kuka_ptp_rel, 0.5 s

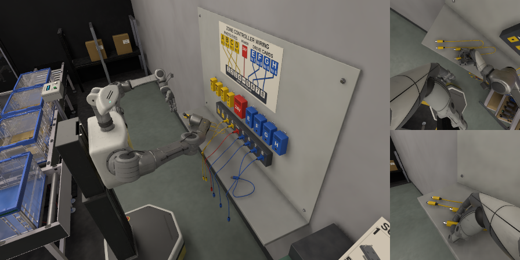R joints 78 -8 -80 36 -80 27 -156, 587 390 785, -31 49 -82, 84 54 1, 0, tips 18 38 122, 20 60 123, 7 48 68, -11 45 61. L joints 10 86 -5 92 -61 89 -109, 463 408 990, -24 -89 -38, -37 -28 89, 104, tips 9 10 133, 25 -112 135, 6 -113 135, -11 -113 131. Torso joints 632. Base. Camera 160 -1030 1856, 24 76 -60, 93 -37 -10

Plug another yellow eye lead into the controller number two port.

R: PTP_REL {A1 1.57, A2 2.29, A3 2.91, A4 4.53, A5 -6.55, A6 2.56, A7 6.95}
R: GRIP(0.4)
L: PTP_REL {A1 -0.10, A2 -0.03, A3 0.02, A4 0.05, A5 -0.05, A6 -0.08, A7 -0.03}
SET_torso({t1 0.9})
